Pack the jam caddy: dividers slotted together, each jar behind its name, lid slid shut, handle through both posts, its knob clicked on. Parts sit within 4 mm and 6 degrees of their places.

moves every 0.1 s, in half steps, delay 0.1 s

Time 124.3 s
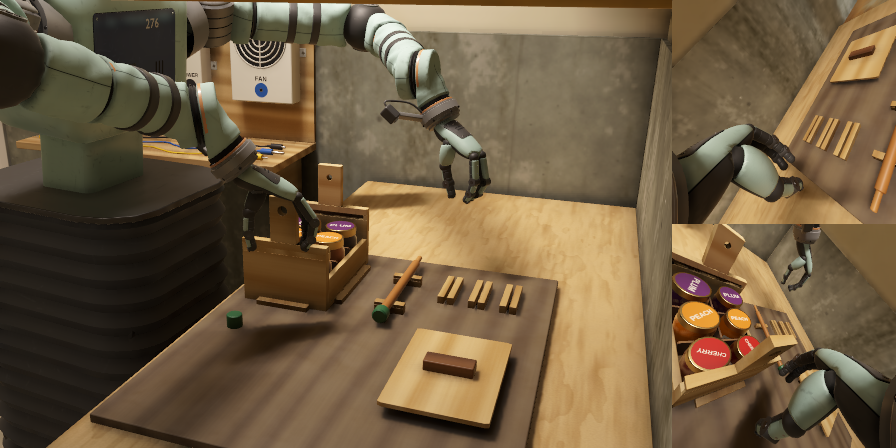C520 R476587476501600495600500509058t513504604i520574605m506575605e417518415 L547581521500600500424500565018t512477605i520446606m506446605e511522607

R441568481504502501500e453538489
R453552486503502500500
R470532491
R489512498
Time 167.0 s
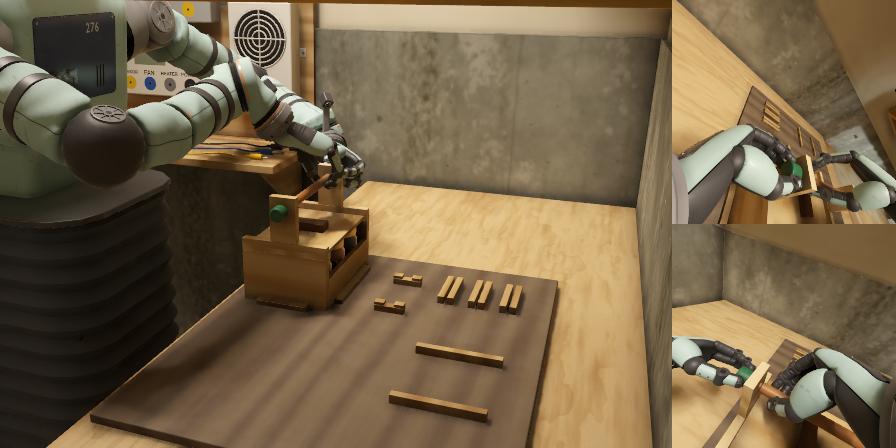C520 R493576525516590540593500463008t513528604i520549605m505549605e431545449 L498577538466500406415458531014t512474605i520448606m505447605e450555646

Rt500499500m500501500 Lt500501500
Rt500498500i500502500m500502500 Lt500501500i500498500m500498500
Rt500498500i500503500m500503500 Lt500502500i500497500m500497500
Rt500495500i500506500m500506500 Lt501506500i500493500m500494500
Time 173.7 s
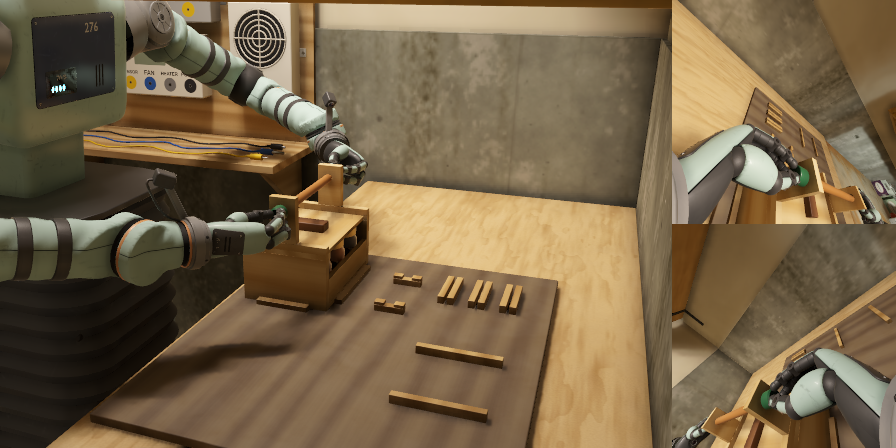C520 R476577481536500593592517465002t513532604i520547606m505545604e376557417 L499577541466500406415458531001t512469605i520455604m505455604e448556646

Rm500504504
Rt500502500i500498500m500502502 Lt501498499i501496502
Rt501506498i499496499m500500501
R505498524m500501500 Lt501501499i501492502m500493502
R503498520t501501499i500501500m500504501 L488496483t501507500i502485502m500486502
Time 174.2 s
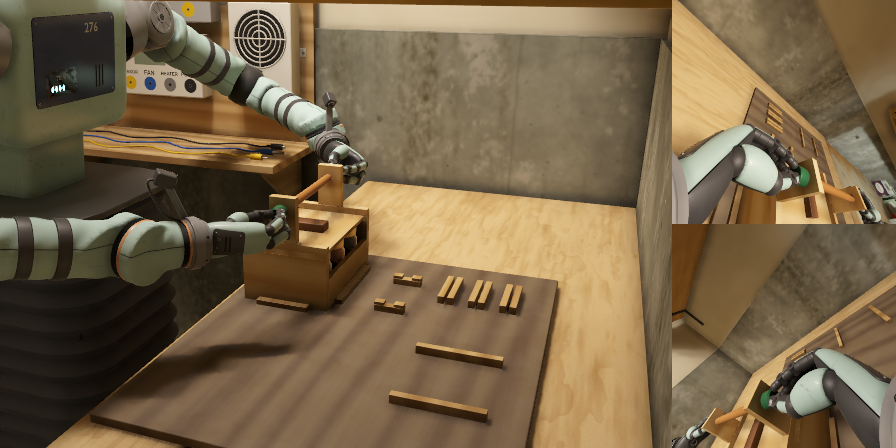C520 R476577481535500594592517465002t512532604i520547605m505545604e376557416 L499577541466500406415458531002t513469604i520455604m505454604e448556646

R500498514t500491500i501509500m500512502 L488496489t501515499i500477501m500478501
R500498508t500485500i501514500m500517502 L491498495t500515500i500475500m500477501
R499498501t500482501i501514500m500518502 L497498500t500509500i500475500m500480501
R497498494i499509500m501517503 L503498508t499503501i499495500m500497500
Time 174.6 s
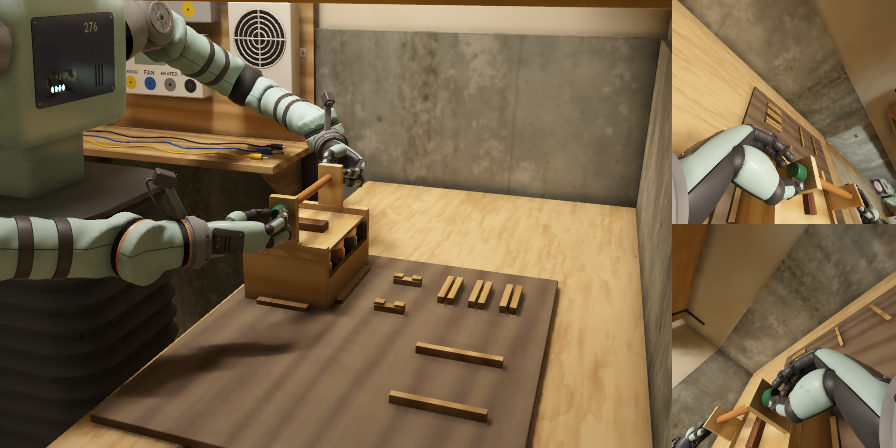C520 R476577482535500594592517465013t513526604i520554605m505550603e376557417 L498577541465500406415458531030t513480604i520438605m505437605e448557646

R495498490t500495500i499504500m500508501 L503498514i500506501m500506500
R489496479t500499500m500501500 Li500510501m500509500
R486496471m500498500 L499496504t500499500
R485496467m500497500
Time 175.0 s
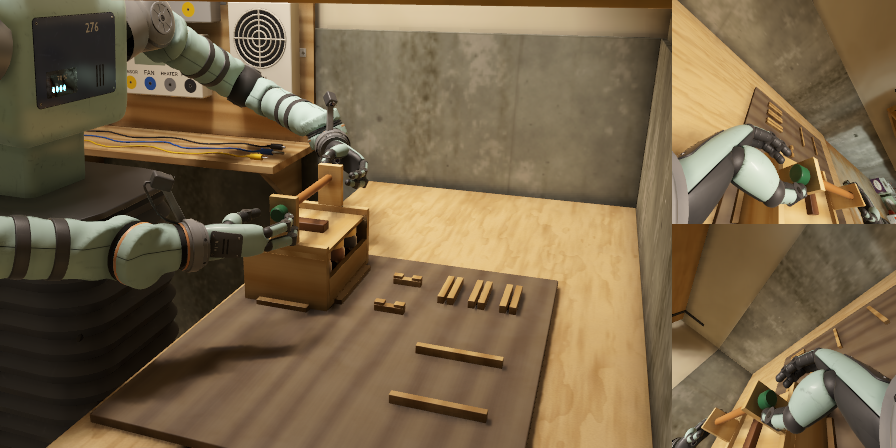C520 R475577479535500594592517465036t512515604i520563605m505565605e376553415 L499577543465500406415458532036t513484605i520435606m505436605e447557647

R483498465
R485498467
R488498472
R492496485
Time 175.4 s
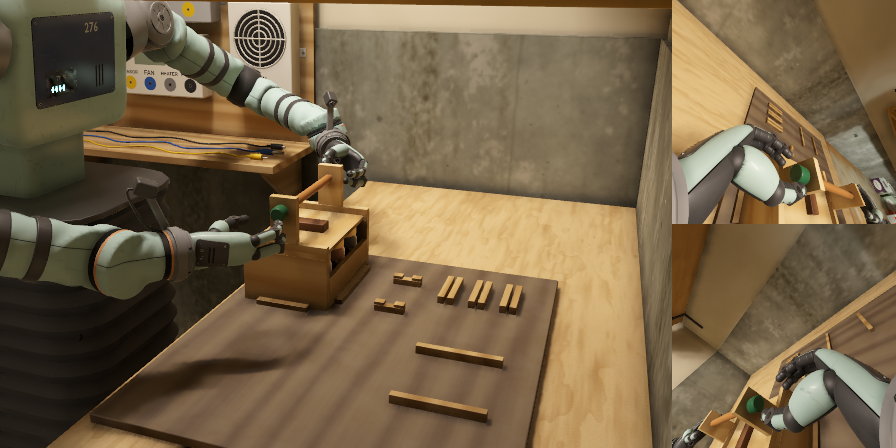C520 R472577471535500594592517465035t512516604i520563605m505563605e375546411 L499577543465500406415458532032t513483605i520438606m505438605e447557647

L497498500
L496498493
L495498485
L495498482
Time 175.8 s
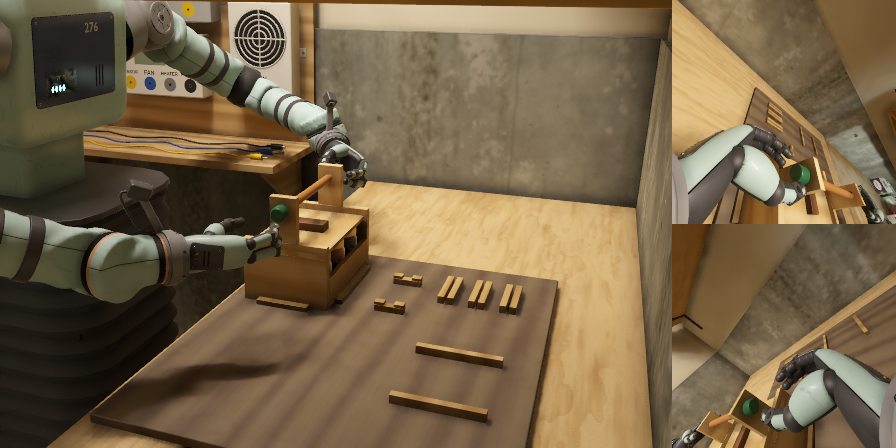C520 R471577469535500594592517465035t512516604i520563605m505562605e374544410 L499577542465500406415458532032t513483605i520438606m505438605e447557646

L494498483
hold
L496498499
hold
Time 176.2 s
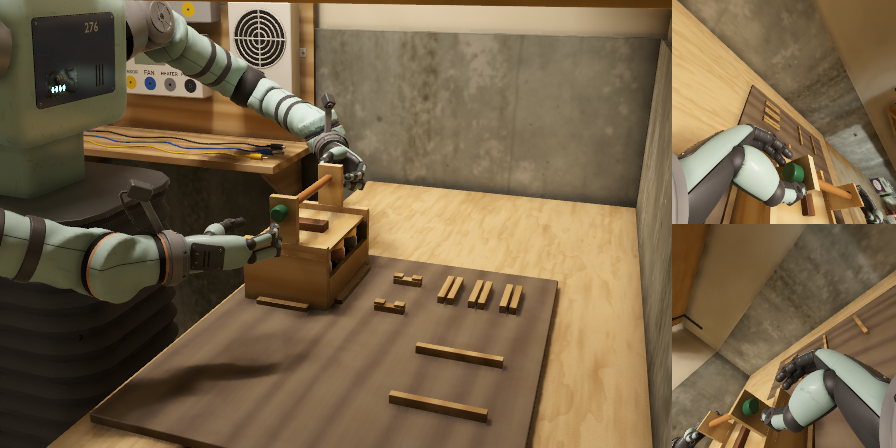C520 R471577469535500594592517465035t512516604i520563605m505562605e374544410 L498577539465500406415458532032t513483605i520438606m505438605e449557645

hold
Lt500497500i500504500m500503500
Lt500495500i500506500m500505500
Li500506500m500505500
Lt500495500i500506500m500505500
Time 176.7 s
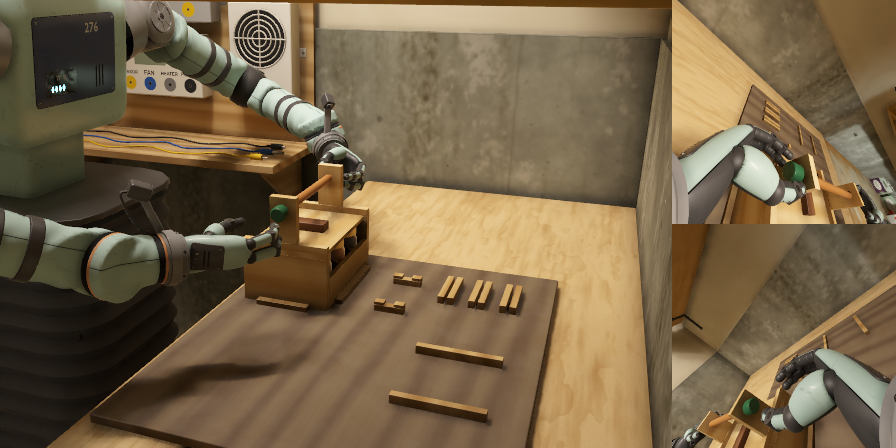C520 R471577469535500594592517465035t512516604i520563605m505562605e374544410 L498577539465500406415458532027t513481605i520441606m505441605e449557645

Lt500495500i500506500m500505500
Lt500495500i500506500m500505500
Lt500500499i500502500m500505500
Lt500496499i500503499m500501499
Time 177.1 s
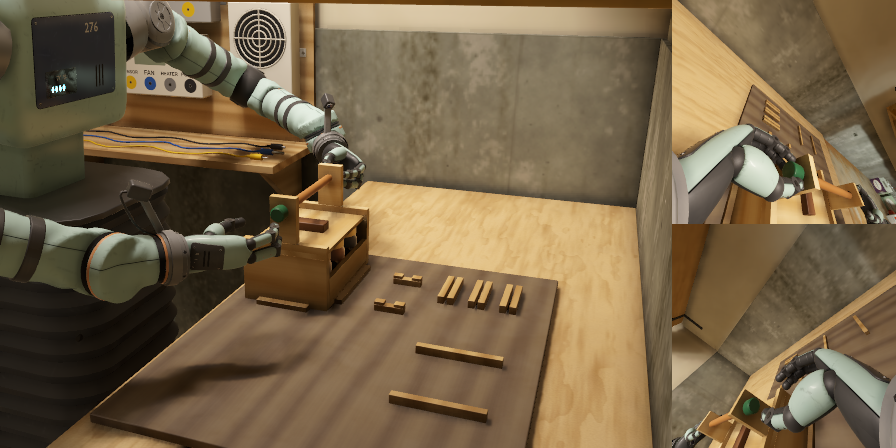C520 R471577469535500594592517465035t512516604i520563605m505562605e374544410 L498577539465500406415458532017t513477605i520447606m505447606e449557645

Lt501490497i499506498m500503498
L497496500t501485496i499508497m500505497
hold
hold
Lt502486496
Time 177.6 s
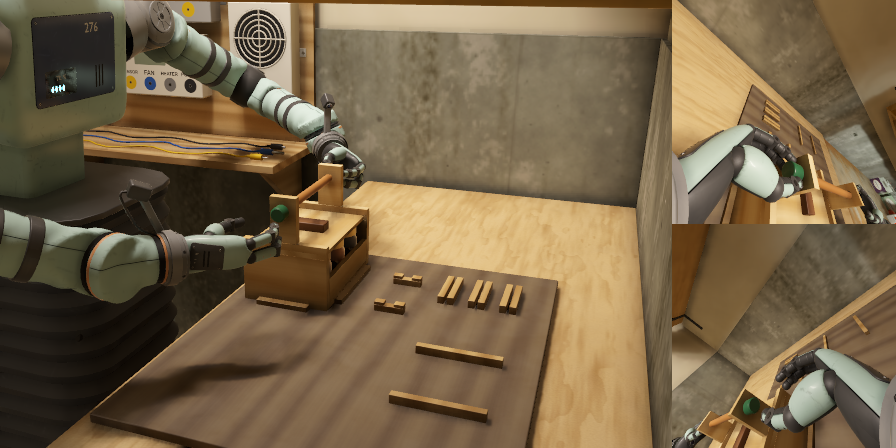C520 R471577469535500594592517465035t512516604i520563605m505562605e374544410 L498577539465500406415458532015t512475604i521448605m505447605e449557645

Li498507498
hold
hold
hold
hold
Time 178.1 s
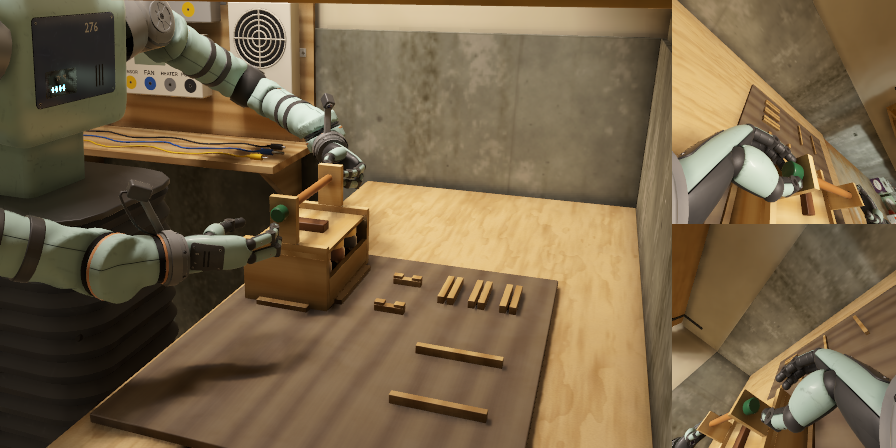C520 R471577469535500594592517465035t512516604i520563605m505562605e374544410 L498577539465500406415458532015t513475604i520448606m505447605e449557645

hold
hold
L500496503
hold
hold
L499498504i498509497m500506498
hold
Lt502485496
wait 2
R494496489t500495500i500505500m500506500 Lt501492498i499505499m500503499
R489492476 Lt500500499i500501500m500501500
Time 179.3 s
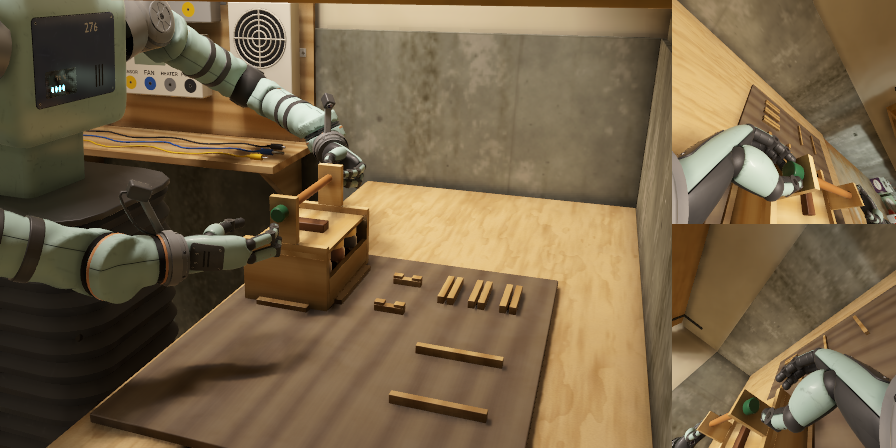C520 R471577469535500594592517465035t512515604i520563605m505563605e374544410 L498577539465500406415458532015t513475605i520448606m506447605e449557645

R489476479 Lt500501500i500499500m500499500
R493458488 Lt500502500i500498500m500498500
R494442495 Lt500502500i500498500m500497500
R497430500 Lt500502500i500497500m500497500
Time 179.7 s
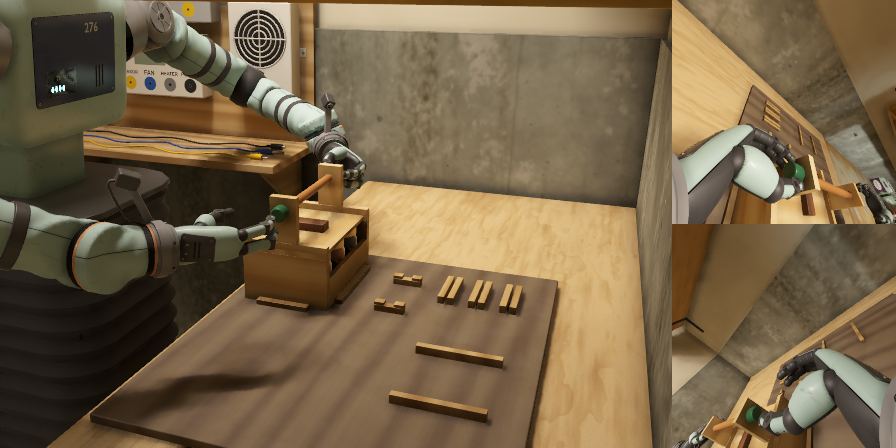C520 R470571465535500594592517465044t512511604i520568605m505568605e372538408 L498577539465500406415458532019t512477605i520446606m506445605e449557645

R499438501 L503496514t500507500i500491500m500492500
R499456501 L508492527t500512500i500487499m500488500
R499476501 L509476531t500510500
L508460532
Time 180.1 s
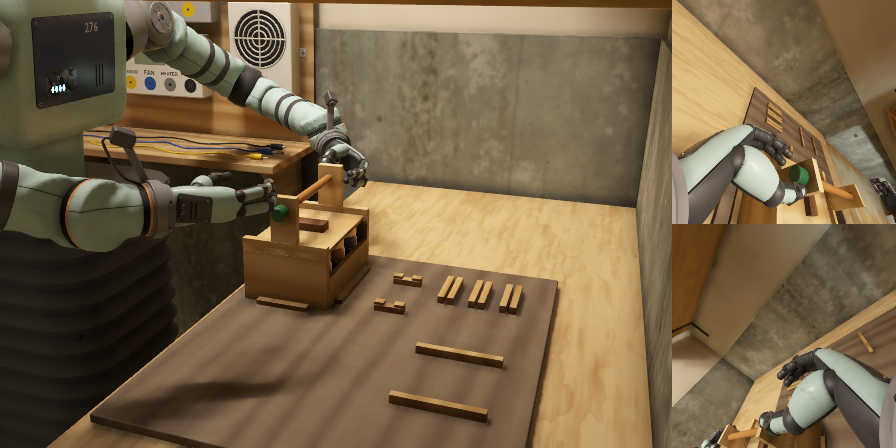C520 R470560465535500594592517465045t512511604i520568605m505568605e370530407 L499576543465500406415458532037t512486605i520436606m506436606e447557646

L510442534
R497498500 L511430532
L508438527
L503456520
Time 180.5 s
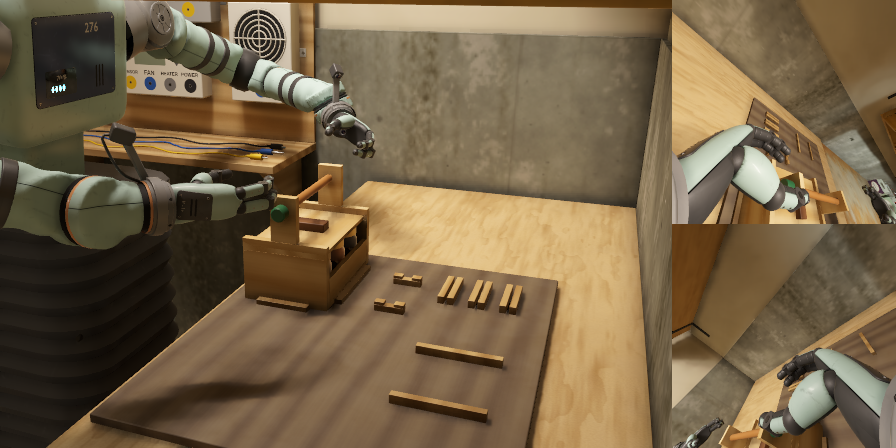C520 R470560465535500594592517465045t512511604i520568605m505568605e370530407 L502564550465500406415458532045t512489605i520432605m506432605e447549652

L502476510
L500490503
hold
hold
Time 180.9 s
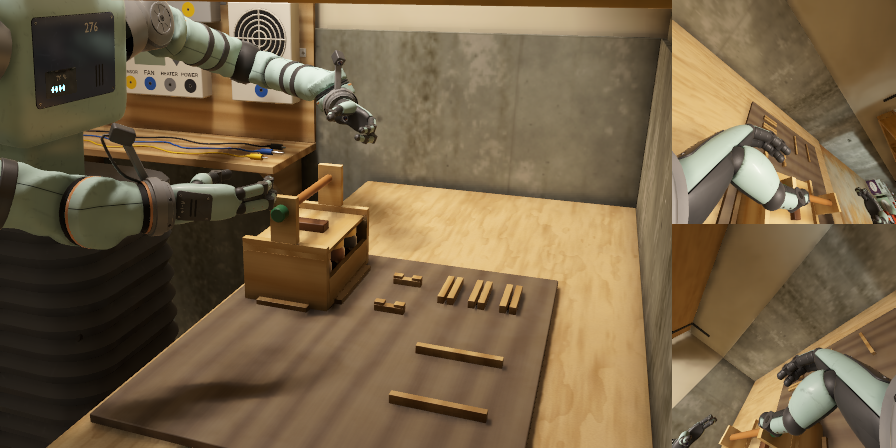C520 R470560465535500594592517465045t512511604i520568605m505568605e370530407 L502560552465500406415458532045t512490605i520432605m506432605e447545653

hold
hold
hold
hold
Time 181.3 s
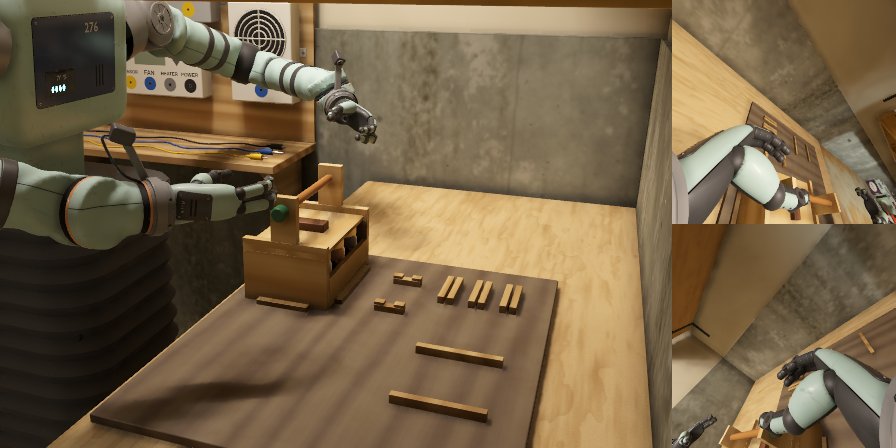C520 R470560465535500594592517465045t512511604i520568605m505568605e370530407 L502560552465500406415458532045t512490605i520432605m506432605e447545653

hold
hold
hold
hold
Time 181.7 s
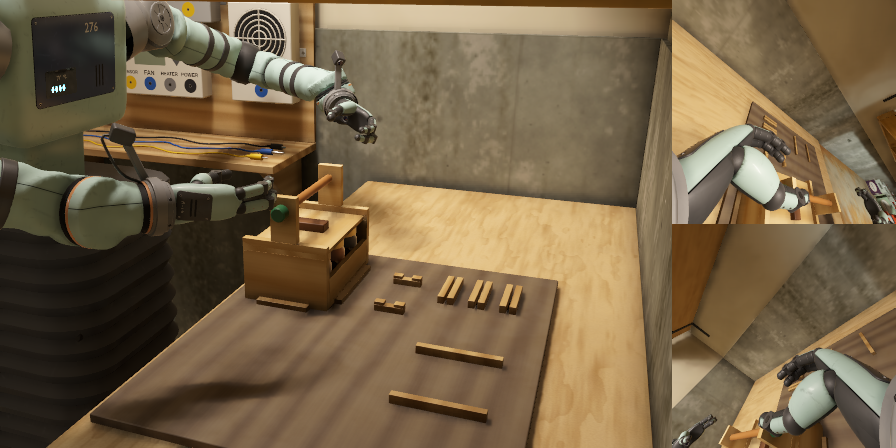C520 R470560465535500594592517465045t512511604i520568605m505568605e370530407 L502560552465500406415458532045t512490605i520432605m506432605e447545653

done
